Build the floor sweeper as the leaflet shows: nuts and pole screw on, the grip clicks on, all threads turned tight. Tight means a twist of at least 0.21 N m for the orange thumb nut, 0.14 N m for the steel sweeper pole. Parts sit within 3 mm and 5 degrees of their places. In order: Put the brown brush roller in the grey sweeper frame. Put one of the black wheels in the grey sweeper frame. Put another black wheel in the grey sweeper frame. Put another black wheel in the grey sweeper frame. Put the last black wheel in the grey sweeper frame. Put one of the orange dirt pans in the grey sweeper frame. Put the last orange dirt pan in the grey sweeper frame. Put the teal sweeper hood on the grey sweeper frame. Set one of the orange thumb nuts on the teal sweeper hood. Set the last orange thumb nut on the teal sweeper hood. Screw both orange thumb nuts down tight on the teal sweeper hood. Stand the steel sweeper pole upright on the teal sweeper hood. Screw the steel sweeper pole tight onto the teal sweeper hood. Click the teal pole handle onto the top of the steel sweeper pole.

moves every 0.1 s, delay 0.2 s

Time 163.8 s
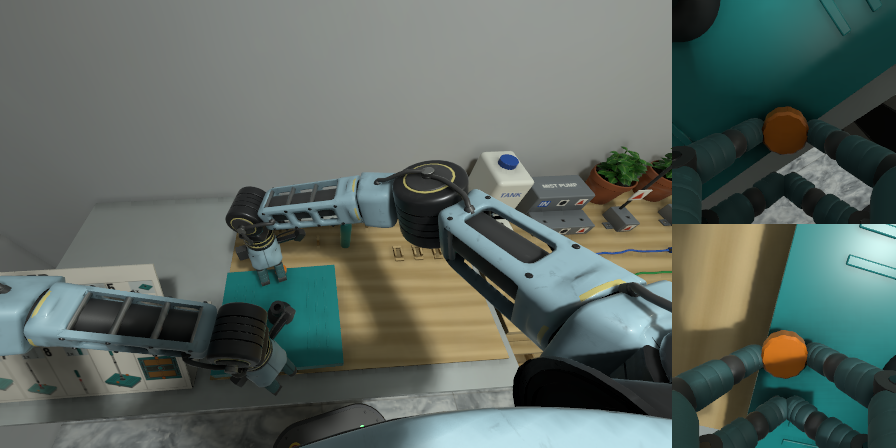C552 R463653329500600500535500406021t518482630i519519631m481507627r481496627e533573310 L469653276500600500582500443021t519519630i519482631m481495626r481505626e400567270

R505499509500572500500 L498498511500571501500
R507499508501571500500 L501498511500572500500
R509499506501571500500 L503499510500572500500
R510499504500572500500 L506499509500571500500
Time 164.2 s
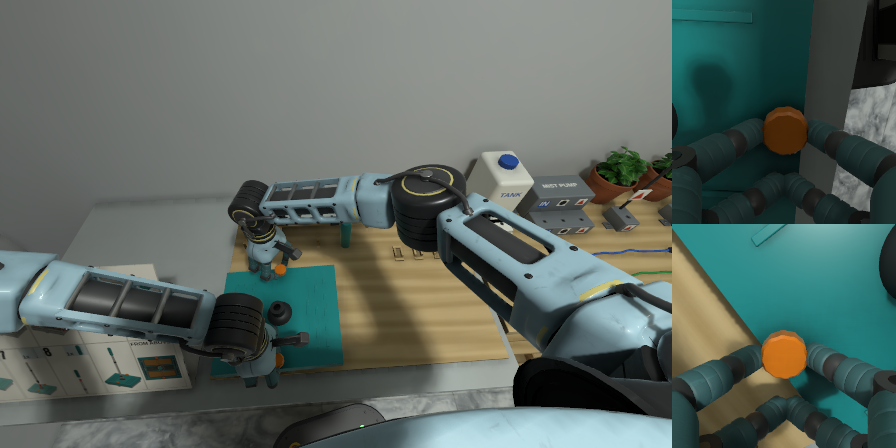C552 R464653333500600499443500418021t518482630i519519631m481507627r481496627e533574309 L467653280500600500501500400021t519519630i519482631m481495626r481505626e402559273

R511499503500568500500e509499503 L507499508500571500500
R509499501500548500500 L509499507500571500500
R505499500500526500500 L510499505500568500500
R502499499500509500500 L508499503500548500500
